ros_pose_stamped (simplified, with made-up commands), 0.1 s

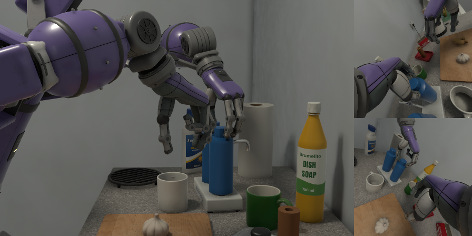R 424 -263 192, 0 0 -100, 88 47 0, 50, tips 15 14 124, 24 79 125, 6 79 125, -10 40 66. L 524 -86 182, 0 1 -100, -53 85 1, 38, tips 15 -20 125, 24 -73 125, 6 -73 126, -10 -40 66. Base. Camera 365 -1027 371, 6 98 -17, 100 -6 -1
right_pose: {position: {x: 0.4241, y: -0.2629, z: 0.1922}, orientation: {x: 0.516, y: 0.857, z: 0.001, w: 0.001}}
right_gripper: {position: 0.0496}
right_thumb: {thumb_x: 0.0146, thumb_y: 0.0145, thumb_z: 0.1242}
right_index: {index_x: 0.0242, index_y: 0.0792, index_z: 0.1255}
right_middle: {middle_x: 0.0063, middle_y: 0.0790, middle_z: 0.1250}
right_ring: {ring_x: -0.0100, ring_y: 0.0404, ring_z: 0.0660}
left_pose: {position: {x: 0.5243, y: -0.0864, z: 0.1816}, orientation: {x: -0.278, y: 0.961, z: 0.003, w: 0.000}}
left_gripper: {position: 0.0379}
left_thumb: {thumb_x: 0.0151, thumb_y: -0.0202, thumb_z: 0.1246}
left_index: {index_x: 0.0241, index_y: -0.0730, index_z: 0.1255}
left_middle: {middle_x: 0.0059, middle_y: -0.0731, middle_z: 0.1257}
left_ring: {ring_x: -0.0099, ring_y: -0.0401, ring_z: 0.0656}
base: {forward: 0.0000, left: 0.0000, turn_left: 0.000}

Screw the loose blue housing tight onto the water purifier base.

right_pose: {position: {x: 0.4241, y: -0.2629, z: 0.1925}, orientation: {x: 0.516, y: 0.857, z: 0.001, w: 0.001}}
right_gripper: {position: 0.0499}
right_thumb: {thumb_x: 0.0147, thumb_y: 0.0146, thumb_z: 0.1243}
right_index: {index_x: 0.0242, index_y: 0.0797, index_z: 0.1254}
right_middle: {middle_x: 0.0058, middle_y: 0.0796, middle_z: 0.1250}
right_ring: {ring_x: -0.0101, ring_y: 0.0409, ring_z: 0.0656}
left_pose: {position: {x: 0.5246, y: -0.0870, z: 0.1813}, orientation: {x: -0.477, y: 0.879, z: 0.003, w: -0.001}}
left_gripper: {position: 0.0377}
left_thumb: {thumb_x: 0.0154, thumb_y: -0.0199, thumb_z: 0.1245}
left_middle: {middle_x: 0.0059, middle_y: -0.0732, middle_z: 0.1257}
left_ring: {ring_x: -0.0099, ring_y: -0.0401, ring_z: 0.0653}
